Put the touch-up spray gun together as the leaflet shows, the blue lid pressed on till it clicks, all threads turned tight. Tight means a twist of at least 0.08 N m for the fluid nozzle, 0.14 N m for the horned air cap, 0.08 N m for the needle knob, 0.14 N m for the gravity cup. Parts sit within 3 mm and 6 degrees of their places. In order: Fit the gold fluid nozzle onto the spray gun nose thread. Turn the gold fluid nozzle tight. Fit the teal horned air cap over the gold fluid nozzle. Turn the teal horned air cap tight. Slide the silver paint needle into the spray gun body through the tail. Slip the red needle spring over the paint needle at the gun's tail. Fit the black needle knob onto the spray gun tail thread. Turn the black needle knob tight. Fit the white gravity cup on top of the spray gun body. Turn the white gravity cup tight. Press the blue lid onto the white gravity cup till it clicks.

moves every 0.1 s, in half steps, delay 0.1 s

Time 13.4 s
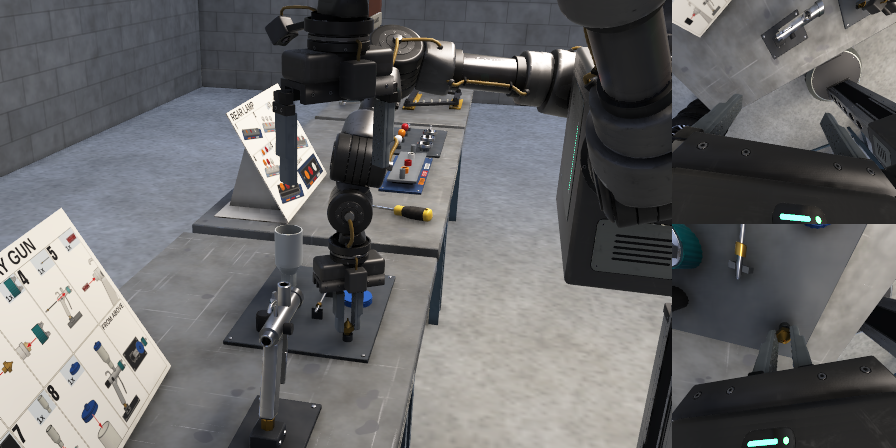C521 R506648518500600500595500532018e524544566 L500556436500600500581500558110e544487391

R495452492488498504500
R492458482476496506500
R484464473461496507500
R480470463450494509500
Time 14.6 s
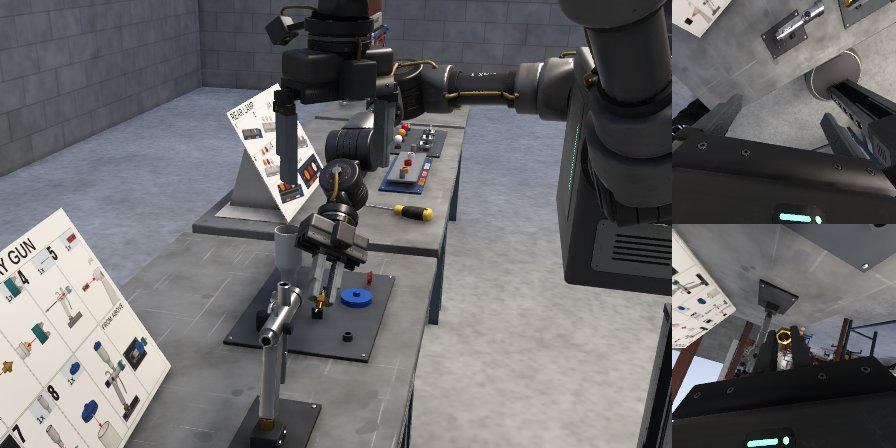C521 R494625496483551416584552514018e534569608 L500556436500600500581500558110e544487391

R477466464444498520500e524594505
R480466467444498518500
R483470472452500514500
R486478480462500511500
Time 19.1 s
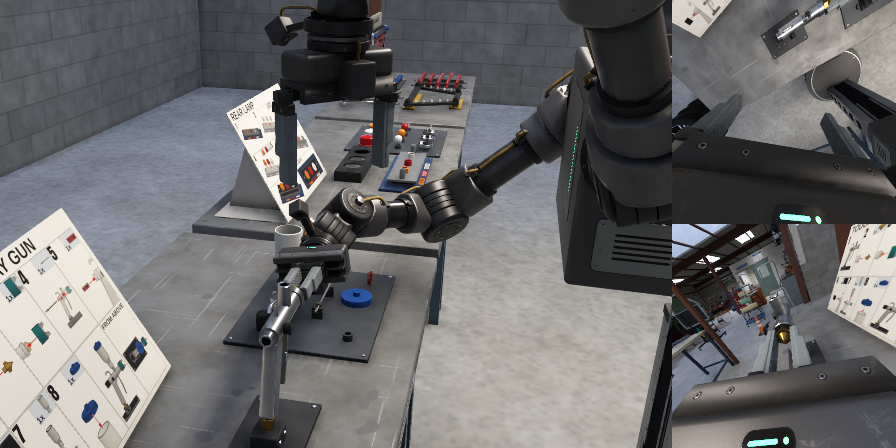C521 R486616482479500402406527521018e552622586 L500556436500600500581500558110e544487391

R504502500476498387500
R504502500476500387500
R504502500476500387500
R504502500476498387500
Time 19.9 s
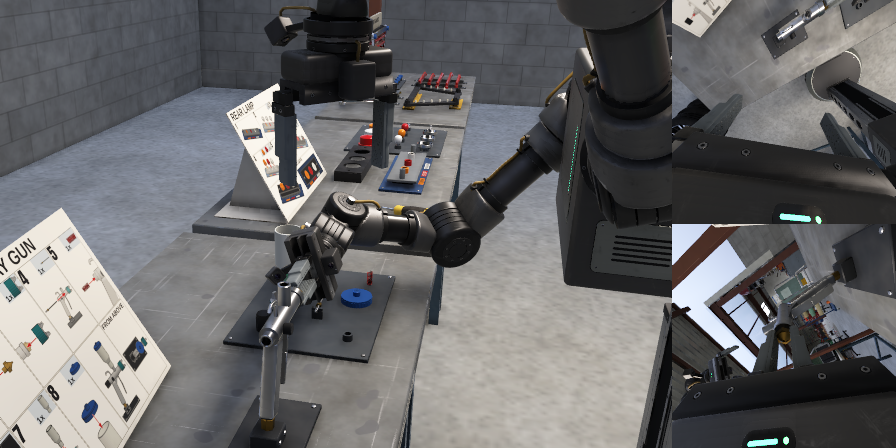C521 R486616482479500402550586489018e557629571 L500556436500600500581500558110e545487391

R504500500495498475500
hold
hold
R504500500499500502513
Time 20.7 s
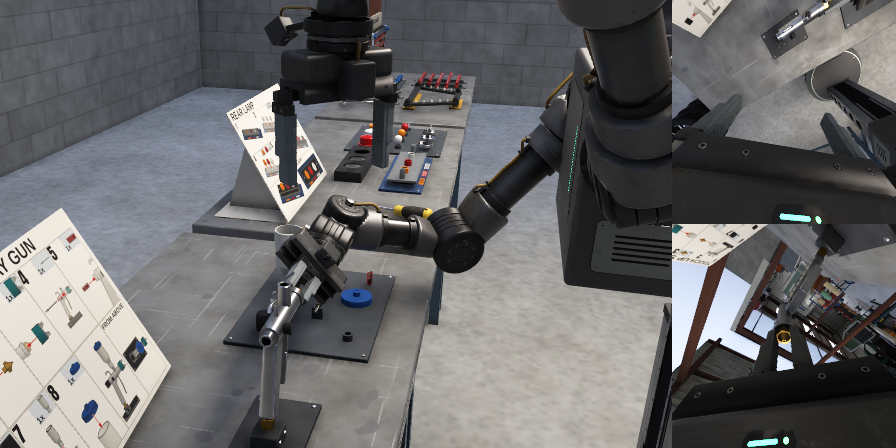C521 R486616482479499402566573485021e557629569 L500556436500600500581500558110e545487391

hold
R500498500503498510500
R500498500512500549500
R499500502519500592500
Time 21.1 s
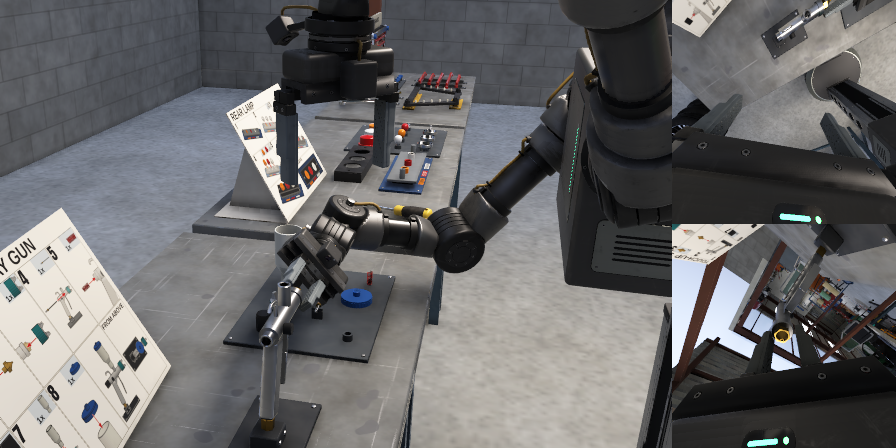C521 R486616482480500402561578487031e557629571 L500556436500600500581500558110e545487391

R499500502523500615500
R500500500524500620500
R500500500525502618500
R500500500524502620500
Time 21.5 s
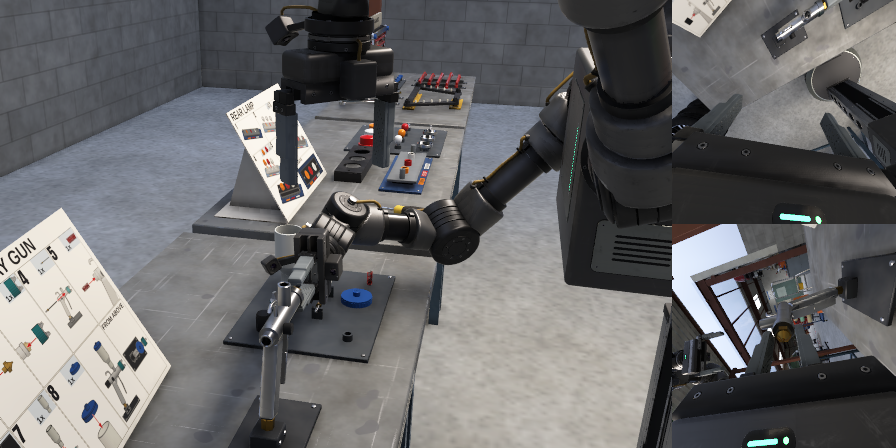C521 R486616481480499402483599503031e555627578 L500556436500600500581500558110e545487391

R500498500524500620500
R499500502525500618500
R499500502527500619500
R500500500525502618500
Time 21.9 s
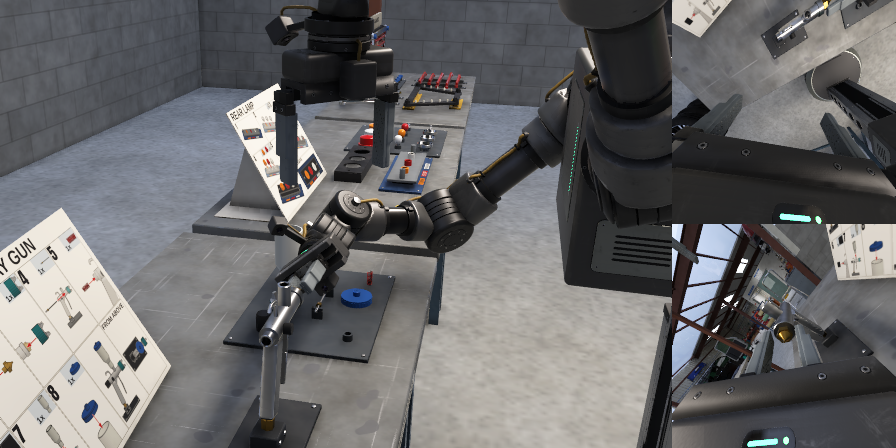C521 R486616481480499402419557516031e553624583 L500556436500600500581500558110e545487391

R500498500524500620500
R502502501525500618500
R500500500525502618500
R500500500524502620500
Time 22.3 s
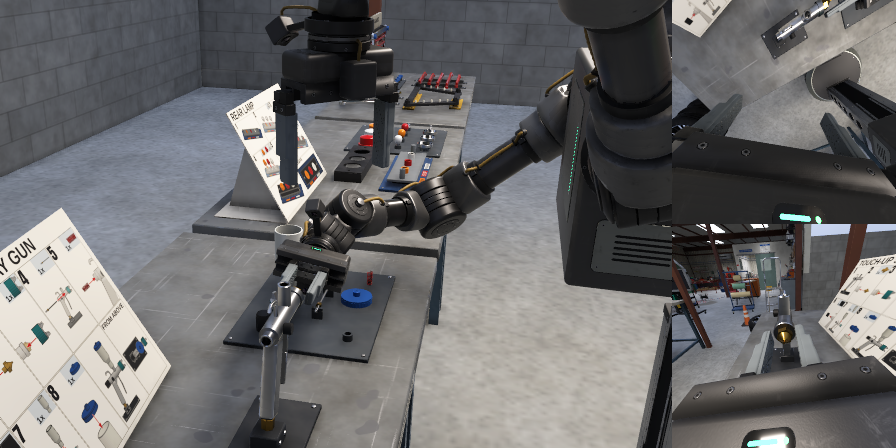C521 R486616482480500402410462519031e550618590 L500556436500600500581500558110e545487391

R500498500526500620500
R499500502525500618500
R500500500525500618500
R502502501525500618500e482466519
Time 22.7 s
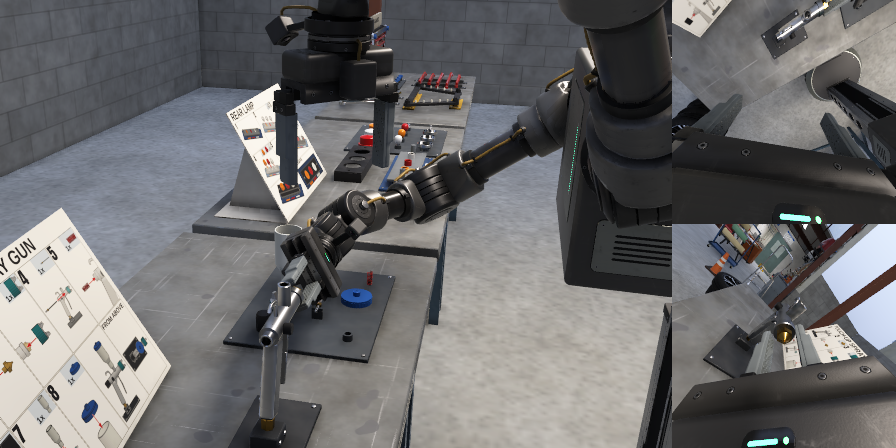C521 R486616482480500402474404506031e546612594 L500556436500600500581500558110e545487391

R502500501524500620500
R500500500525502618500
R500500500525502618500
R499500502525500618500
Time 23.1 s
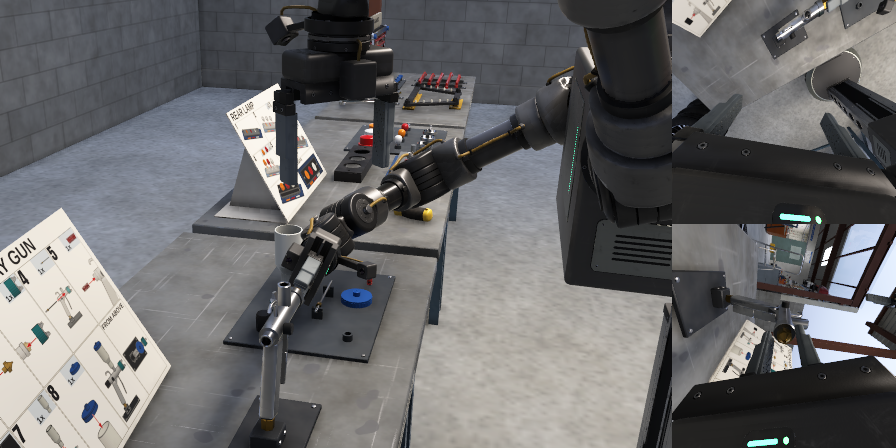C521 R486616481479500402557419488031e543605598 L500556436500600500581500558110e545487391

R500500500524500620500
R500500500525500618500
R500498500525500618500
R500498500524500620500e479460499
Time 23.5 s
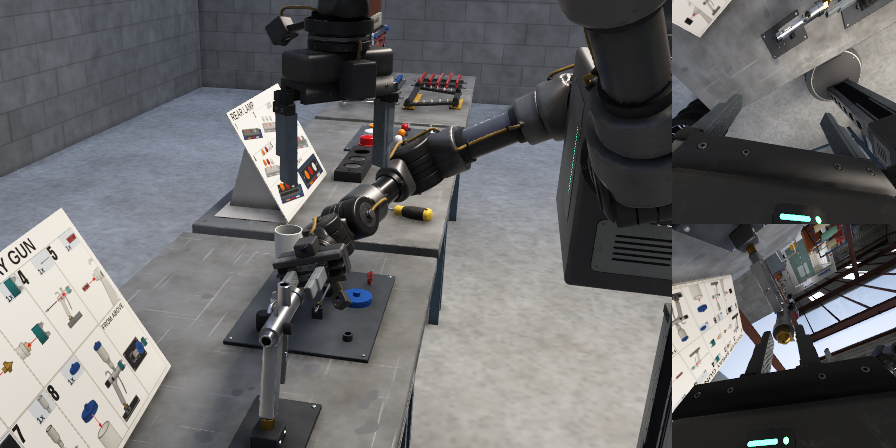C521 R486616482479500402597484480031e540600598 L500556436500600500581500558110e545487391

R500500500524500620500
R500500500523500611469
R500500500515500569500
R500500500505500525500
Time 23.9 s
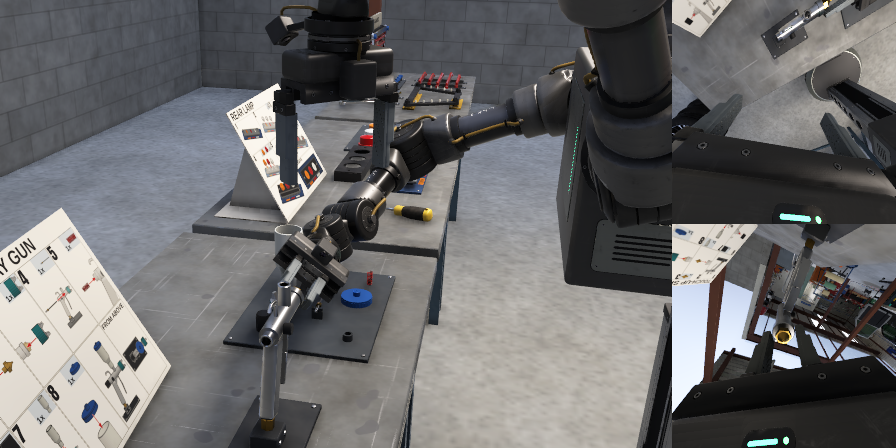C521 R486616482480499402569571485031e535591598 L500556436500600500581500558110e544487391

hold
hold
hold
R502500501499500491500
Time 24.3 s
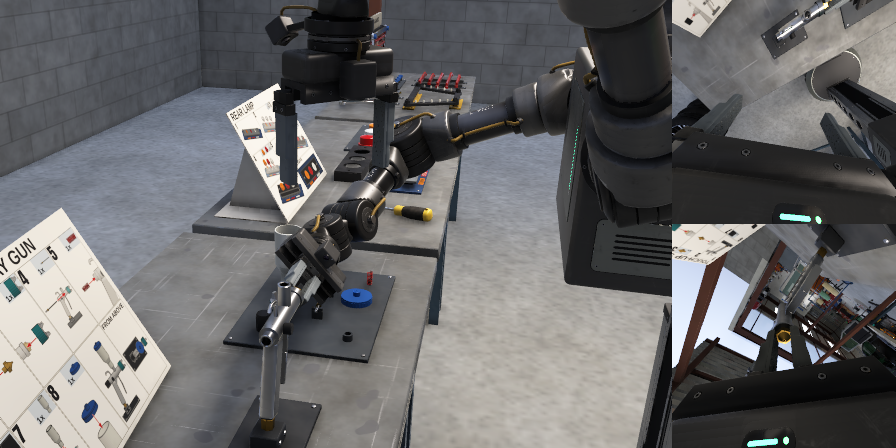C521 R486616482479499402566574486018e535591598 L500556436500600500581500558110e544487391

R503500499490500452500
R503500499481500408500
R503500499477500385500
R502500501476500380500
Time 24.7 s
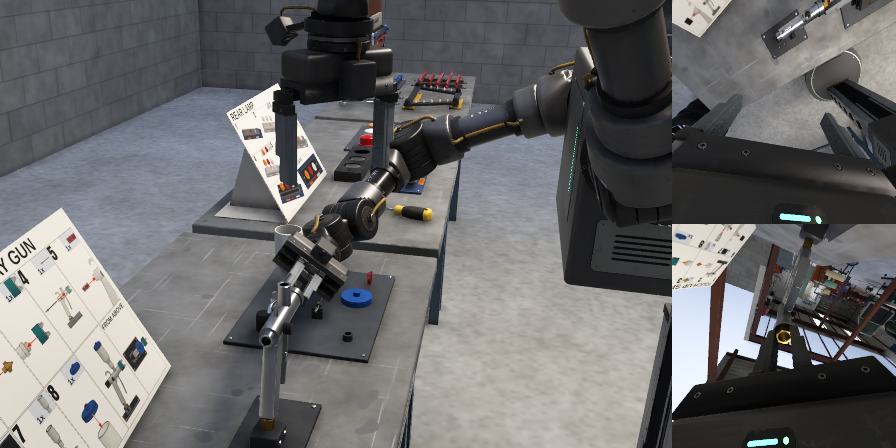C521 R486616482479500402591536480018e538596598 L500556436500600500581500558110e544487391

R502500501476498380500
R502500501474500380500
R500500500475500382500
R500500500475500382500
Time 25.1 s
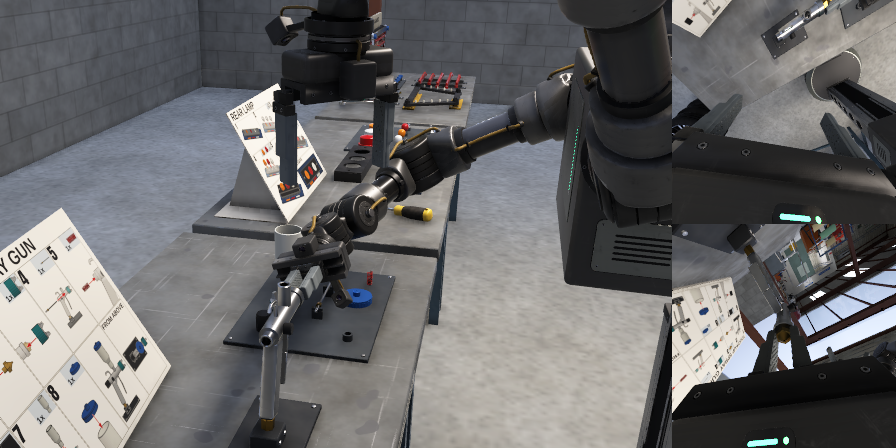C521 R486616482479500402584449482018e542604598 L500556436500600500581500558110e544487391

R500500500475500382500
R500500500475500382500e514528490
R500500500475500382500
R500500500474500380500
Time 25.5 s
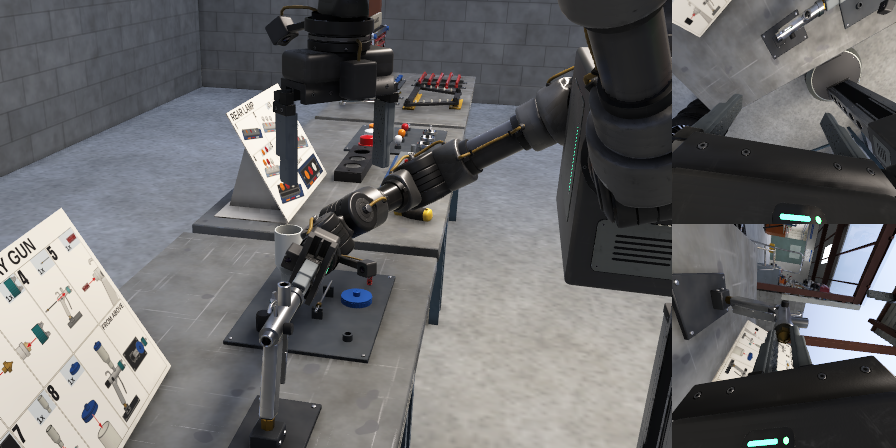C521 R486616482479500402525403495018e545609596 L500556436500600500581500558110e545487391

R500502500476500380500
R500502500476498380500
R500502500475500382500
R500502500476500380500
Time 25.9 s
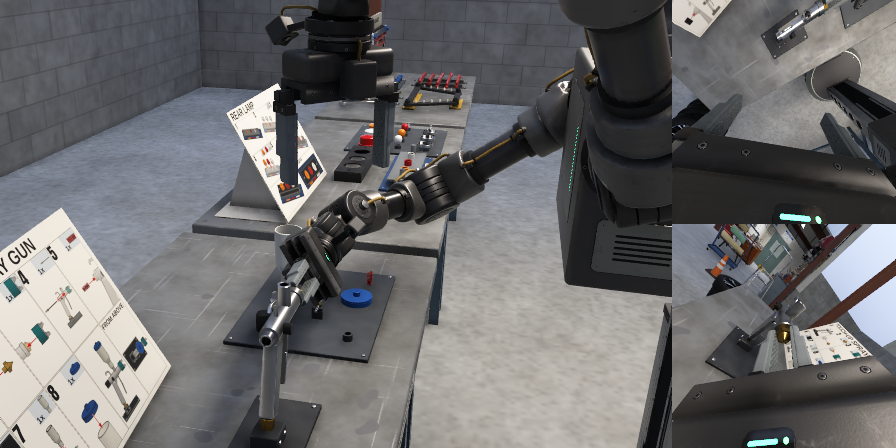C521 R486616482479500402442420513018e548615592 L500556436500600500581500558110e545487391

R500502500475500382500
R502502501475500382500
R502502501475498382500e511518476
R502502501475498382500
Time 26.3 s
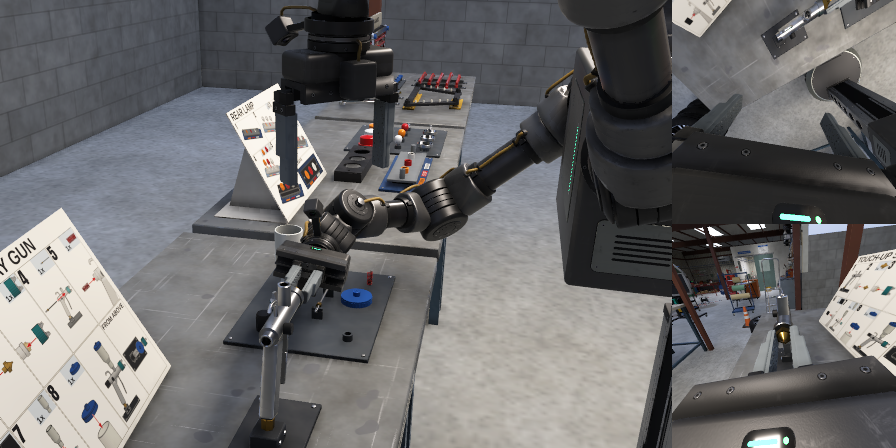C521 R486616482479499402403508521018e552622585 L500556436500600500581500558110e545487391

R502502501476498380500
R502502501475498382500
R502502501475498382500
R502502501475498382500
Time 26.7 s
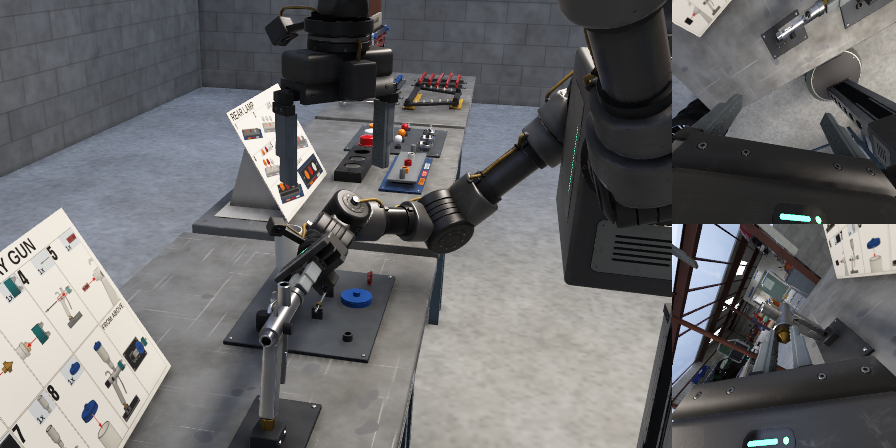C521 R486616482479499402445583511018e554626579 L500556436500600500581500558110e545487391

R502502501476500380500
R502502501476498380500
R502500501475498382500
R502500501477500389500
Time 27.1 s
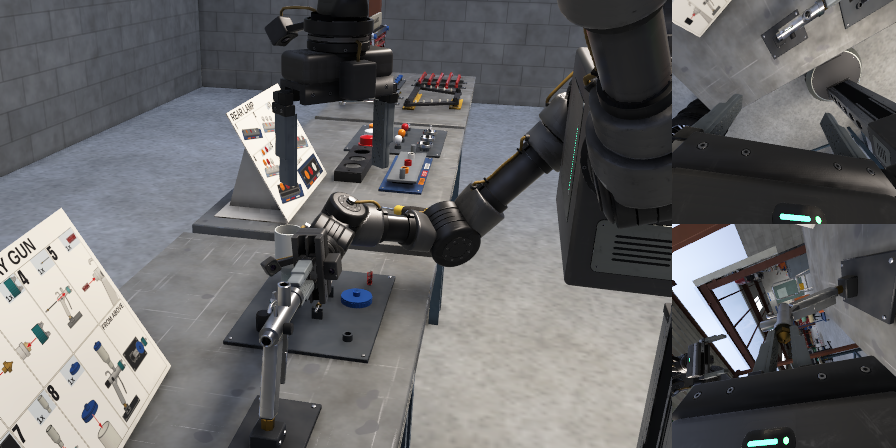C521 R486616482479500402530595493018e556628571 L500556436500600500581500558110e545487391

R502500501485500431500
R502500501495500475500
hold
hold
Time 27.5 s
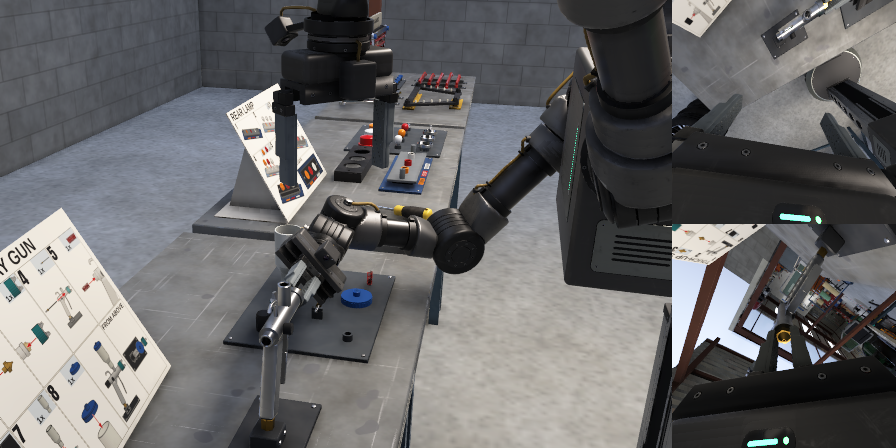C521 R486616482479499402566574485018e557629568 L500556436500600500581500558110e545487391

R502500501500500500513
hold
hold
R500498500501500503500
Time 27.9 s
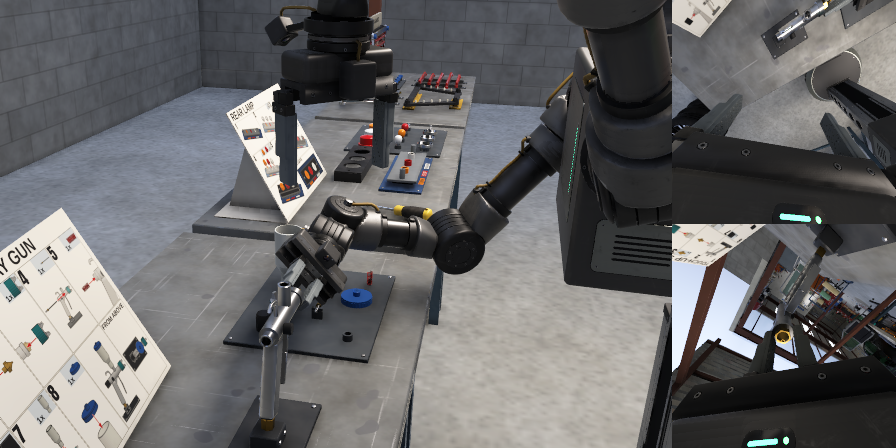C521 R486616482479500402567573485031e557629568 L500556436500600500581500558110e545487391

R500498500503500510500
R500498500509500550500
R500500500518500594500
R499500502524500613500
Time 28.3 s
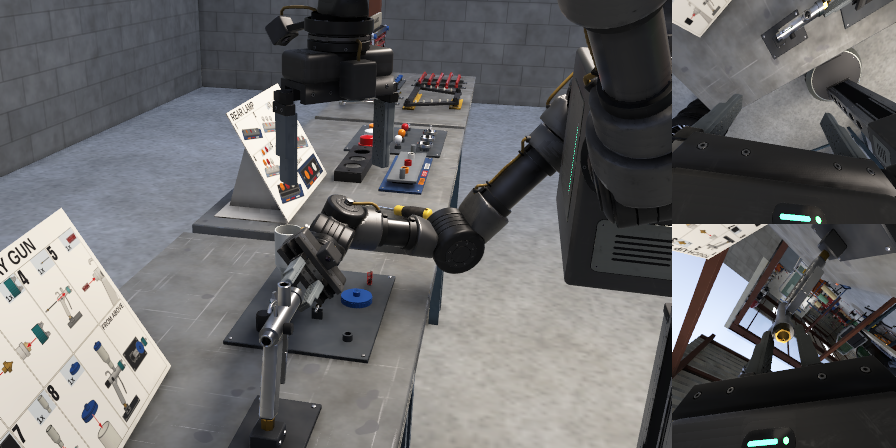C521 R486616481479499402546588490031e556629571 L500556436500600500581500558110e545487391

R499500502525500618500e488486543
R500498500524500620500
R500500500526500620500
R500500500524502620500
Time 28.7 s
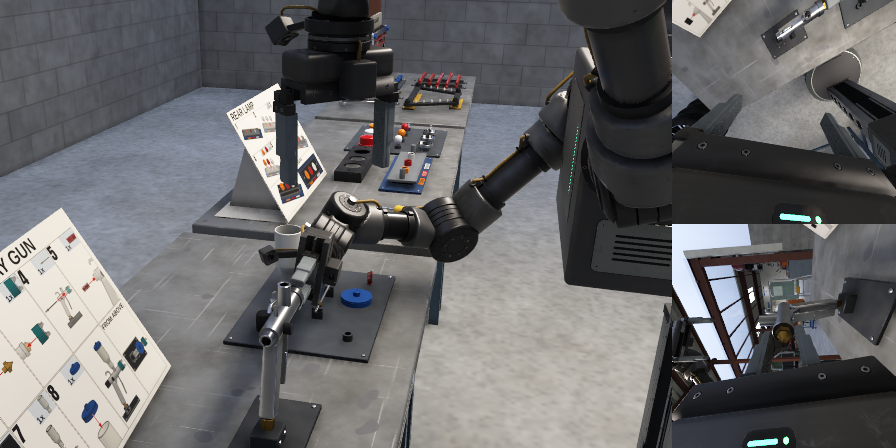C521 R486616482480500402462592507031e554625579 L500556436500600500581500558110e545487391

R500500500524502620500
R502500501525500618500
R499500502527500619500
R500498500525500618500
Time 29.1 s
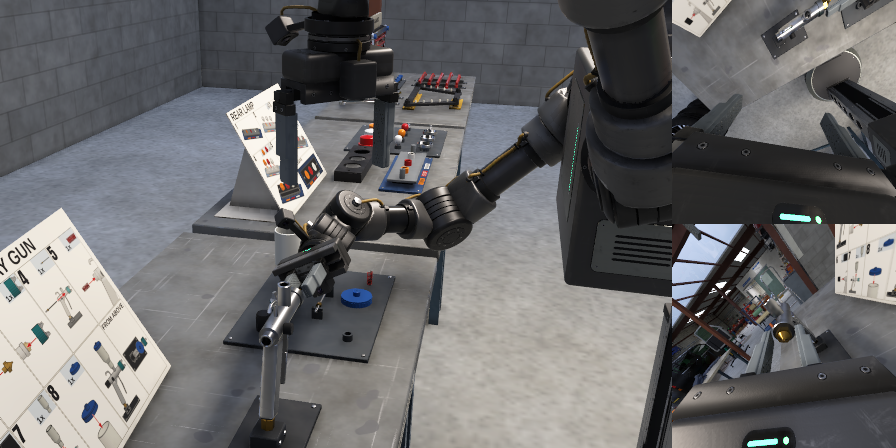C521 R486616481479500402409538519031e552623584 L500556436500600500581500558110e545487391

R500500500524500620500
R502500501524500620500
R500500500525502618500
R500500500525502618500
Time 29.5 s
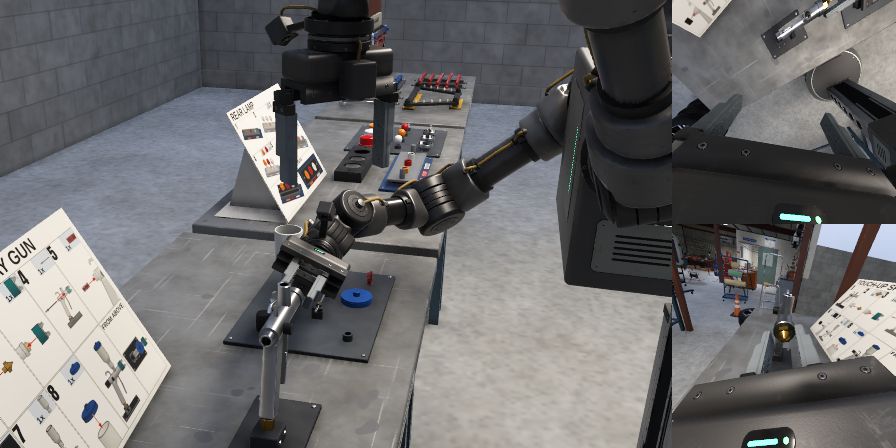C521 R486616482480500402415451518031e549618590 L500556436500600500581500558110e545487391

R500500500525500618500e482466525
R502500501524500620500
R500500500525500618500
R500500500524502620500
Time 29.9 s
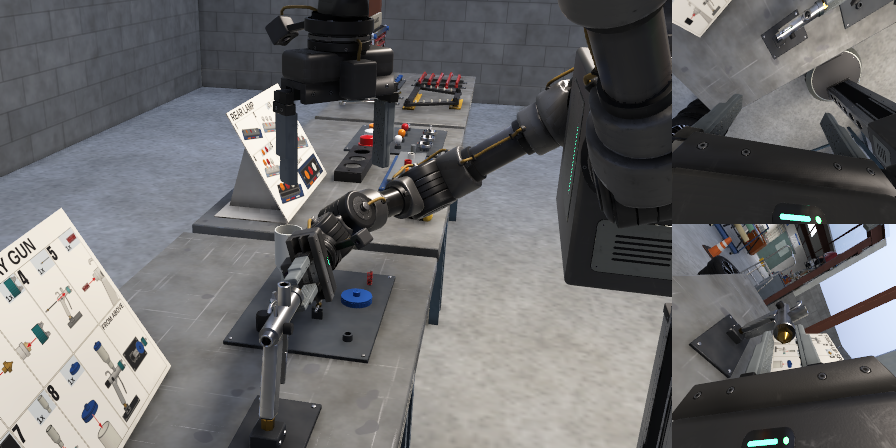C521 R486616481480499402495400502031e545610596 L500556436500600500581500558110e545487391

R500498500524500620500
R502500501525500618500
R499500502525502618500
R500500500525502618500
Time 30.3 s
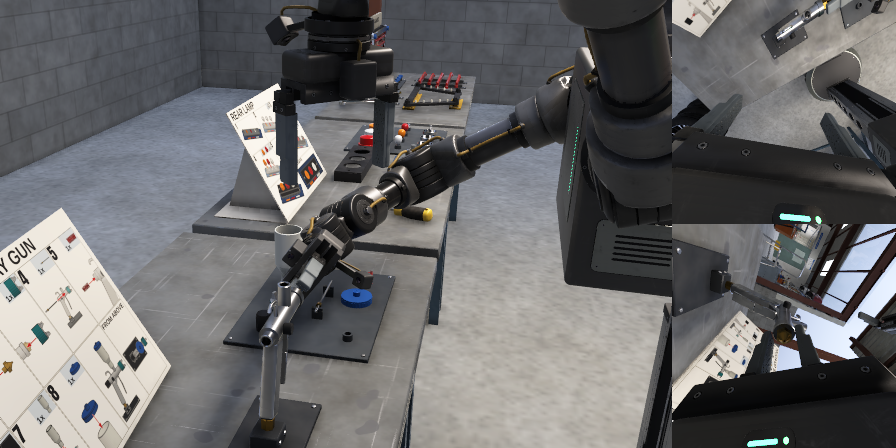C521 R486616481480500402566426487031e542605597 L500556436500600500581500558110e545487391

R500500500525500618500
R500500500525500618500
R500500500525500618500e479460499
R500500500524500620500
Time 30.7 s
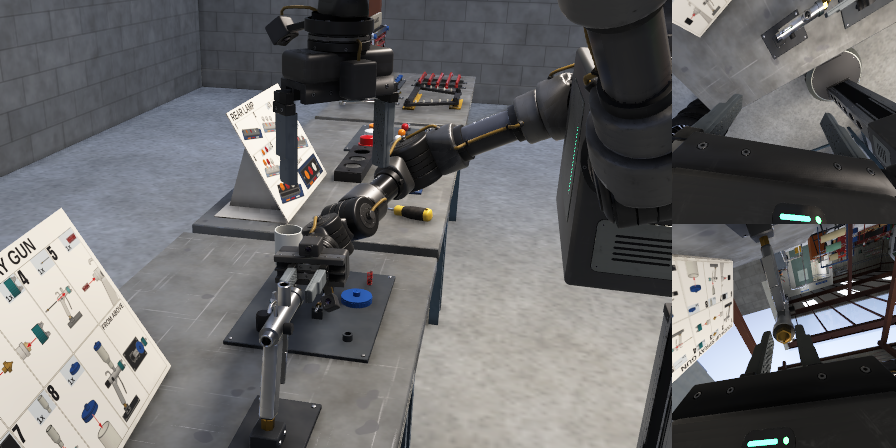C521 R486616481479500402598506479031e539598598 L500556436500600500581500558110e545487391

R500500500523500611469
R503500499515500569500
R500498500505500525500
hold
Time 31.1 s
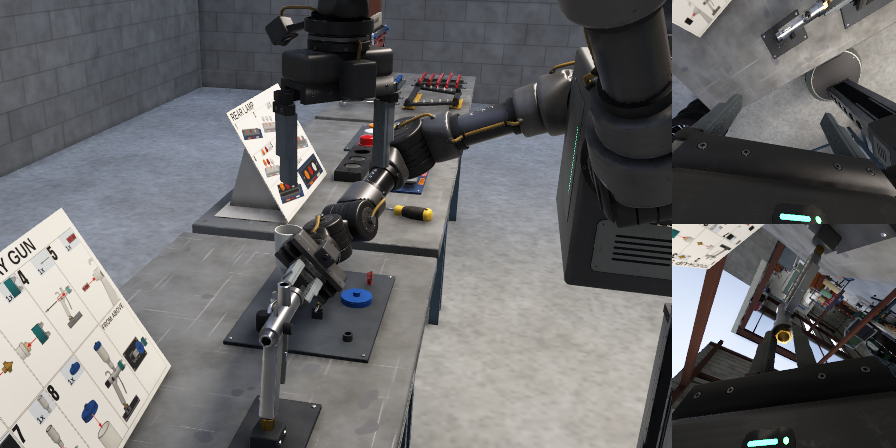C521 R486616481479499402566574486018e535591598 L500556436500600500581500558110e545487391

R502500501499500491500
R502500501491500450500
R502500501480500405500
R502500501475500384500
